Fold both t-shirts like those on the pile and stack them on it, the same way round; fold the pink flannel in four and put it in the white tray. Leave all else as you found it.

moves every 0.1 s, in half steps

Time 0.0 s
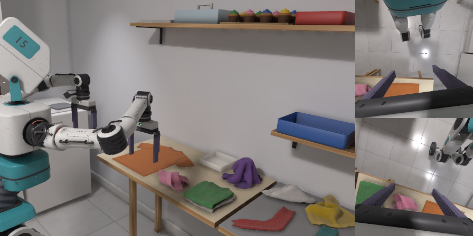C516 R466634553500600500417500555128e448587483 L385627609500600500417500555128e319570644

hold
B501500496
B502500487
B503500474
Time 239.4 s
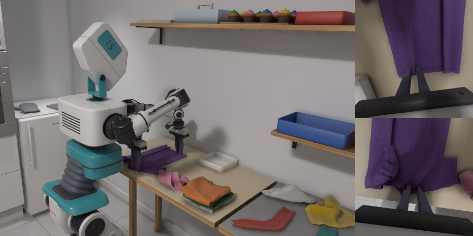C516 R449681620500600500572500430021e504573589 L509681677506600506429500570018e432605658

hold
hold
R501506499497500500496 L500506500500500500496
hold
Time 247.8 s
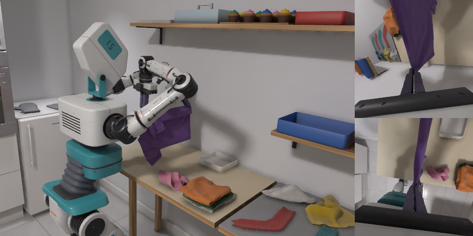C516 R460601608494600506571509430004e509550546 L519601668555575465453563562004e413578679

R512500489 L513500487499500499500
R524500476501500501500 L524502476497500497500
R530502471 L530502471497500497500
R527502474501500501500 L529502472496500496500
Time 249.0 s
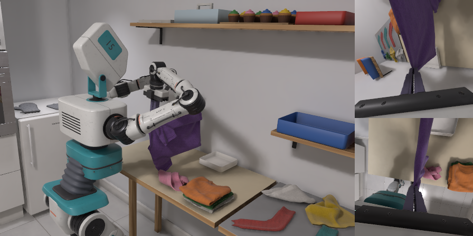C516 R474607594493600507571510431004e516562529 L533607655559570460458569559004e422581671

R480534519497500497500e497488525 L480536519
R476538524497500497500 L477538522503500503500
R476538524497500497500 L476538524503498503500
R476538524497500497500 L476538524501498504500
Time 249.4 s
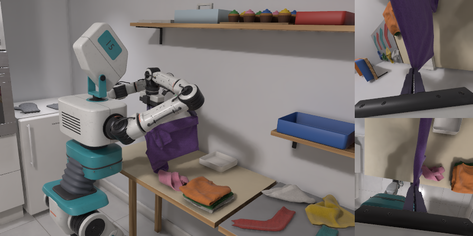C516 R469615599496600504572506430004e515559536 L528615659558572462456567560004e417586678

R474536525497500497500 L474538525501500504500
R474536525497500497500 L473536526
R473536526 L473538526501500504500
R471536528499500499500 L471536528
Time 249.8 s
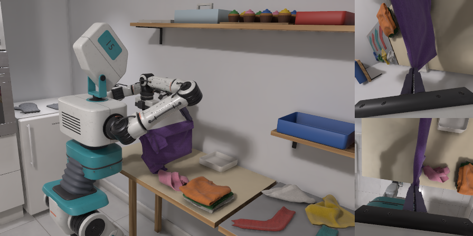C516 R463623605498600502572503430004e514557547 L522623665556574463454565560004e411590684

R471538528497500497500 L471536528501500504500
R470536529497500497500 L471536531e471510522
R470536529499500496500 L470536529
R470536529497500497500 L470536529499500501500
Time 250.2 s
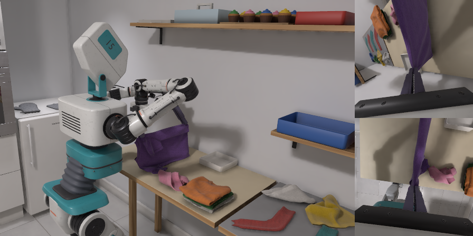C516 R456632611501600499572499430004e510556561 L516631671555575463453564561004e405593689

R468534531497500497500 L468536531
R467534532 L467534532499500504500
R465534533499500499500 L465534533
R467534532497500497500e464500557 L468534533499500501500
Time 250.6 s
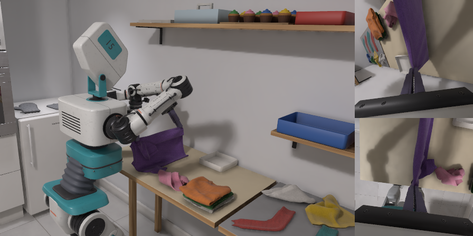C516 R450638617502600497572496430004e505556574 L509638678553576463451564560004e399598693

R467534532497500497500 L468534533499500501500
R467532532499500496500 L467534532
R468534531 L467534529499500501500
R468534531499500499500 L468534531496500501500
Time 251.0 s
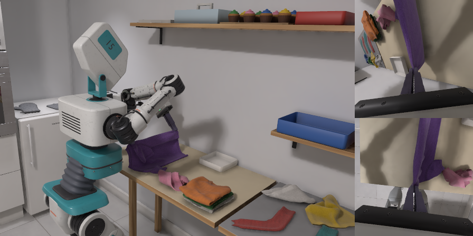C516 R442647625506600495571492430004e496558586 L501647686553576462451564559004e392603696

R470534529 L470534529
R470534529499500499500 L470534529497500500500e474516508
R468532531 L471532531497500500500e476512507
R470532529 L470534529496500501500e479518504
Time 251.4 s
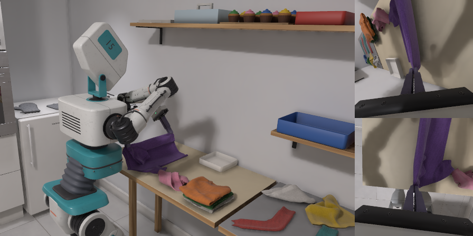C516 R436654631506600493571491430004e489562596 L495653691553575460451565558004e387607698

R471532528499500499500 L470536529496500501500e482516504
R473530526 L473530526
R483520517 L484518518
L496506507
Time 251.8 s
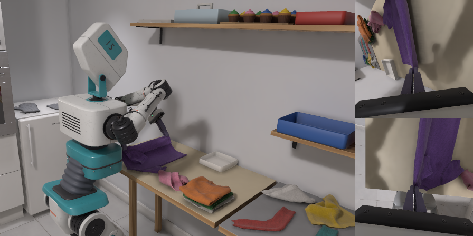C516 R430661637507599492571489430004e482566603 L489660698552574458451566556004e384610698

L501500499500500500500
hold
hold
hold
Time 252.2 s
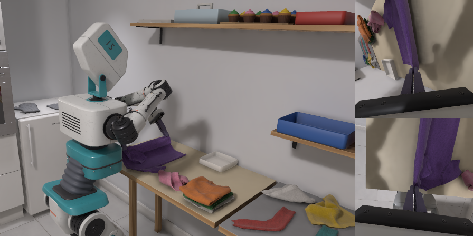C516 R430661637507599493571490430004e482566602 L489660698552574458451566556004e384610698

R488512511501500501500 L490514510
R478528521501500504500 L478528521
R476534524501500507500 L474534525497500500500
R478530524504500507500 L478530524
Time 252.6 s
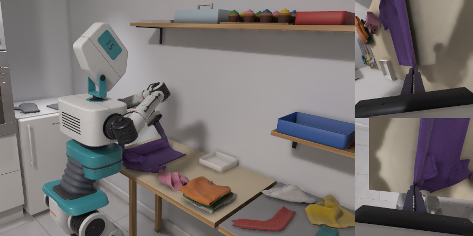C516 R425666641503600494571493430004e480570605 L485666702552574457451567556004e382612698

R481528518504500507500 L481528518499500501500
R483528514503500506500 L483526517
R484526515503500506500 L486526514499500501500
R487524513503500506500 L487526513
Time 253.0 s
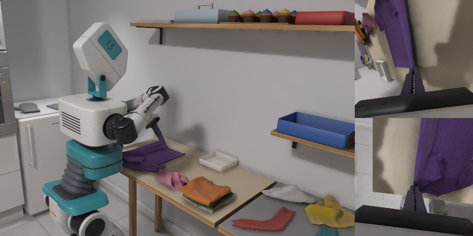C516 R422672645499600496572498430004e479575608 L481672705552574456450567555004e381615698

R490522510 L490524510499500501500
R490522510501500504500 L491522508
R491520508503500506500 L493520507
R494518506 L493518507500500503500
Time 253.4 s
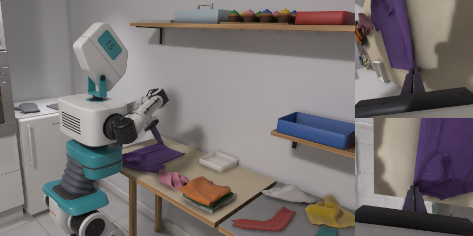C516 R420677647496600497572501430004e479578609 L479677707551574456450567555004e381617697

R497510503503500503500 L497510503
R499502501501500501500
hold
R500500500 L500500500
hold
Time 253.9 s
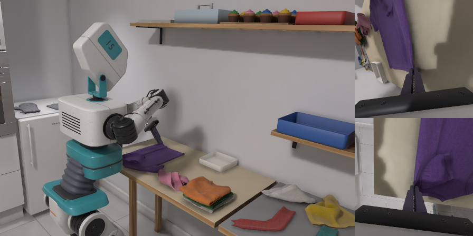C516 R420678647495600498572502430004e479579609 L479678707550574456449567555004e382618697

R500500500500500500510 L500500500499500499510
R500500500500500500505 L500500500499500499505
R499500501500500500510 L499500501500500500510
R499500501501500501500 L499498501
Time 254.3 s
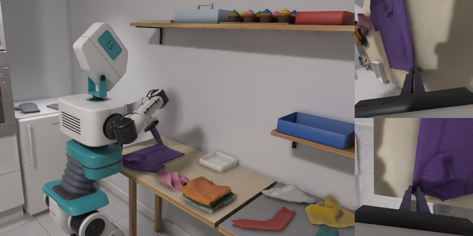C516 R420678647495600498572502430011e479579609 L479678707550574456450567554007e382618697

R499500501501500501506 L497496503500500500516
R499500501501500501500 L499496504
R497500503501500501510 L497496506500500500514
R493500507504500504500 L491496508503500503500
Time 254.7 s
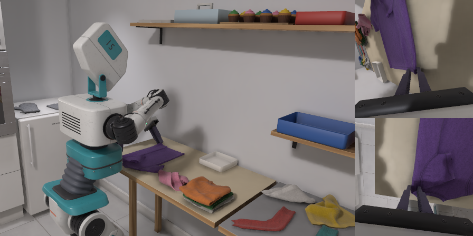C516 R419678648494600499571504430022e479579609 L478677708550574456449567555021e382618697

R487498513507502507500 L486494514507498507500
R484498515507502507500 L481492518508498509500
R481498518507500507504 L478490521507500507504
R483498517507500507500 L480490517507500507500
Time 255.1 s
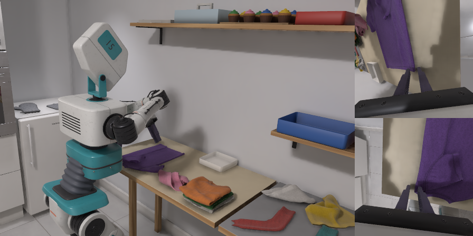C516 R415677651488599505571512430026e480580609 L474675712546579461445561558025e380615698

R487498513507500507500 L486488514508500509500
R496494507 L493486507511500509500e497474506
R500488503 L499482501511498509500
R504480499501500501500 L499480499513498510500
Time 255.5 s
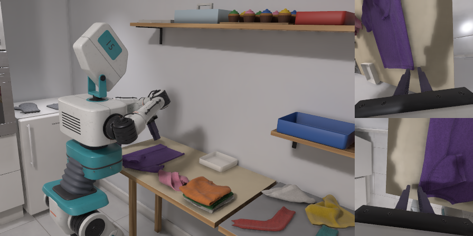C516 R414675653486599507570515430026e481580609 L472671714541585468441552562025e379610700

R506472497501500501503 L499478496514500512503
R510466496 L500474494514500512500
R514460495500500500504 L500472494513498510504
R517456492 L500470494513498510500
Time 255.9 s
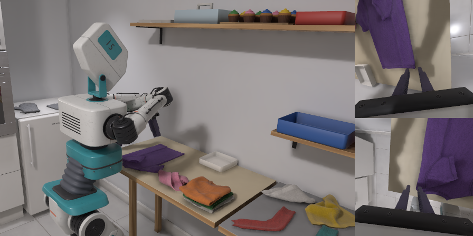C516 R417667652485599508570516430030e484576606 L472666713534591478436540566029e379604700

R517456489 L500470492513500510500
R511472492 L500482494507500507500
hold
L500500500500500500500
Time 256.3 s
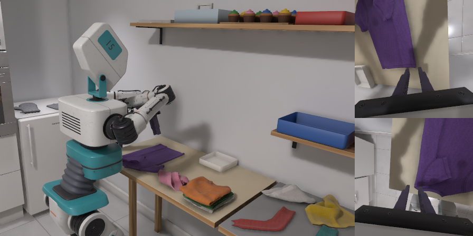C516 R419662650485599508570516431030e487572603 L472663712530594482435534568029e381601700

L500500500
hold
hold
R527500485499500499500 L517500483503500503500
R553500471499500496500 L533500468508498506500
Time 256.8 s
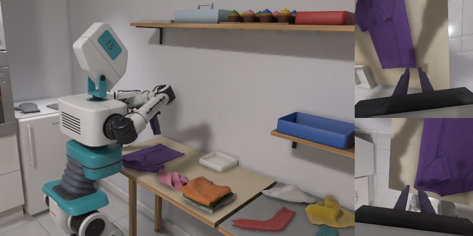C516 R421663649486599507570515430030e488572602 L473663711530594483435533568029e382600700

R564500466500500494500 L542500463511498509500e544484488
R561500466499500496500 L539502465511500509500e547480482
R559500468499500496500 L537502467510500507500
R559500468499500496500 L536502465510498507500
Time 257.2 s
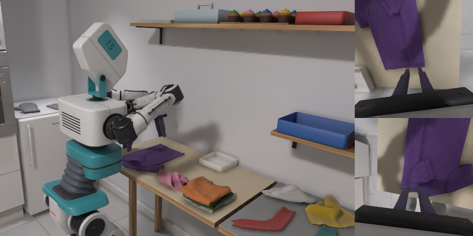C516 R435663642489599507571513430030e498570593 L482663703524597491432523570029e392597696

R557500470499500496500 L536502465510498507500
R557500470497500494500 L536504468510498507500
R556500471499500493500 L534504469510498507500
R553500471 L534502469510498507500
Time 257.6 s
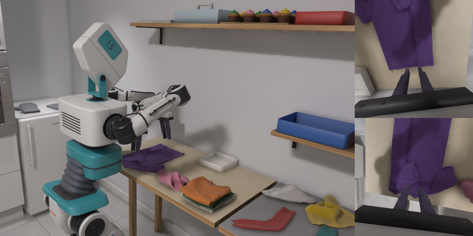C516 R446662636492599506571510430030e505568584 L489663696519598497430515570029e403596690

R551502473499500496500e525490459 L533504468508500506500
R551504473497500497500 L533506471506500503500
R547506474 L532508472504500501500
R550508474497500497500 L532510472504500501500
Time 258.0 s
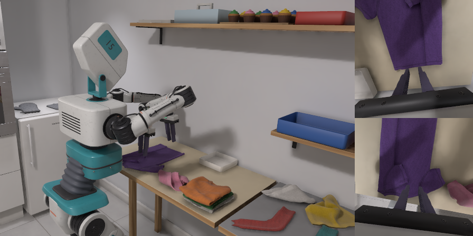C516 R457663630494600506571508430030e511568575 L496664690515599503429509570029e412596684

R550512474 L532512472504500501500
R549514475 L530514474504498501500
R546516475499500499500 L530518474504498501500
R546518475497500497500 L530518474504500501500
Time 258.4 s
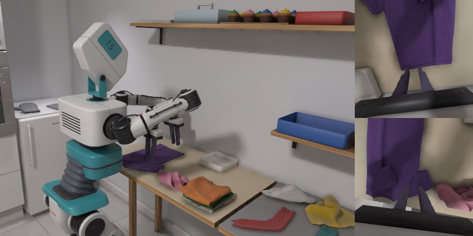C516 R469666623495600505571507430030e516570566 L504668683513599506429505570029e420598676

R544520477497500497500 L529518475504500501500
R544522477 L529518475504500501500
R543522478499500499500 L529520475506500503500
R539520479497500497500 L526520478
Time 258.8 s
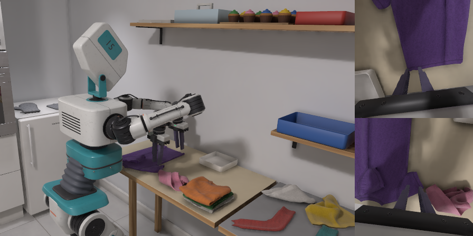C516 R479671618496600503571505430030e520574559 L510672677511599510429501570029e428600665

R524512488 L516512488503500500500
hold
L500500500
hold
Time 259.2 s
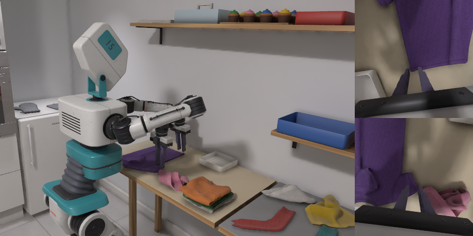C516 R482673617497600502572504430030e521574557 L512674675511599511429500570029e430602661

hold
R499508501500500500503e497496508 L500506500501500499500
R497518500 L500514500501500496500
R497520500499500499500 L499518499
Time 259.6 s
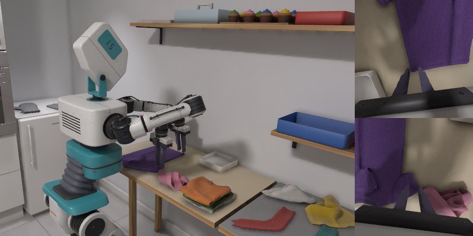C516 R482674617498600502572503430030e520574558 L512675675512599511429500570029e429602663

R496520499499500499504 L500518500500500497500
R496520499 L501516499501500496500e494500511
R499520499499500499500 L500516500
R499516499 L499510501
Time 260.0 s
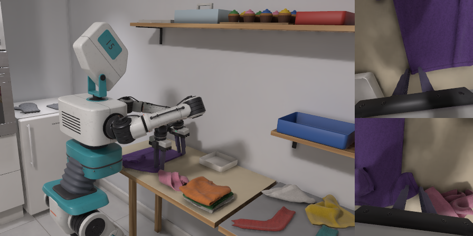C516 R481679616499600501572502430034e520576561 L512679675515598512429502570029e428603665

R500510500 L500508500
R500506500 L500506500
R500506500 L500506497
R500508500 L500506500500500500497
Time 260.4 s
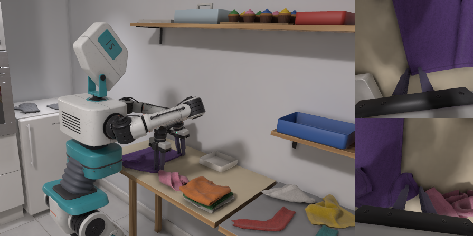C516 R481681616499600501572502430034e520577562 L512680675515598512429502570029e428604665

R500508500500500500496 L500506500
R499504501 L499506501500500500497
R497504503500500500492 L497506503500500500496
R496506504
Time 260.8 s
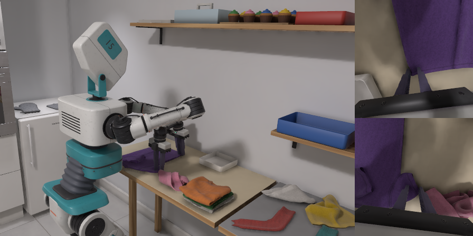C516 R481681617499600501571501430026e520577563 L512681675515598513429502570023e428604665

R497504503500500500496 L497504503500500500496
R497504503
R496504504501500501496 L497506503500500500497
R496504504 L496504504
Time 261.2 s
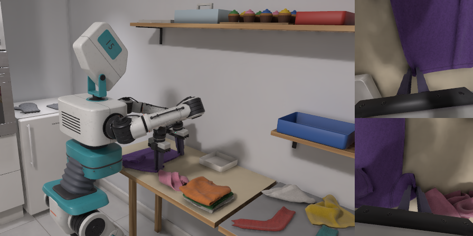C516 R480681617499600502571502430018e520577563 L512681676515598513429502570015e427604666

R496504504499500501495 L496504504499500501497
R496504504 L496506504
R494504503500500500496 L496504504500500500497
R494504503
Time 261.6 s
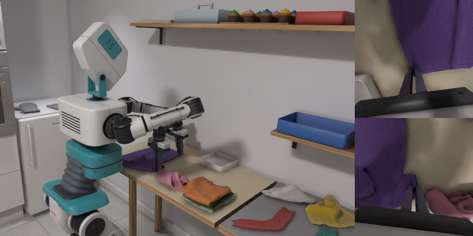C516 R479681618499600501571501430010e519577565 L511681676515598513429502570009e427604667

R494504503500500500497 L496504504500500500497
L496504504
R497504503499500501503 L497504506500500500503
hold
